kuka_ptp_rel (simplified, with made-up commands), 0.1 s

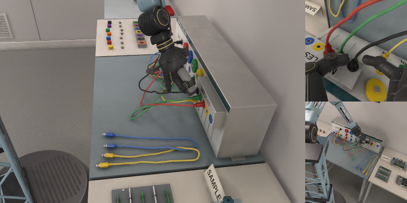R joints 0 75 -40 111 -26 -24 -58, 579 -453 1000, 23 -49 -84, 26 86 -44, 26, tips 0 -26 158, 30 124 158, 0 23 160, -30 124 157. Torso joints 858. Camera 34 -1026 1566, 44 65 -62, 84 -54 3

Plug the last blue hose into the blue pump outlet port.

PTP_REL {A1 -0.28, A2 -0.32, A3 -0.10, A4 0.48, A5 0.02, A6 -0.08, A7 -0.02}
GRIP(26.7)
